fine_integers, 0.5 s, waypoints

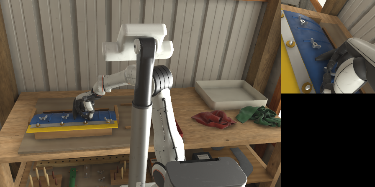R 608 344 74, -2 5 -100, 77 63 2, 3, tips 25 48 154, 26 82 156, 9 62 101, -14 57 91, -30 56 81. Base. Camera -583 269 861, 87 -18 -47, -17 -98 6
60775,34394,7405,-13291,-28058,-604,268,2489,4805,15367,2566,8242,15625,915,6166,10106,-1398,5722,9055,-3006,5600,8150,0,0,0

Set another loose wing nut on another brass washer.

58414,34057,11621,-13867,-28017,-749,0,2490,5167,15282,2557,7902,15552,924,6221,9305,-1388,5821,8424,-2979,5780,7532,0,9,0
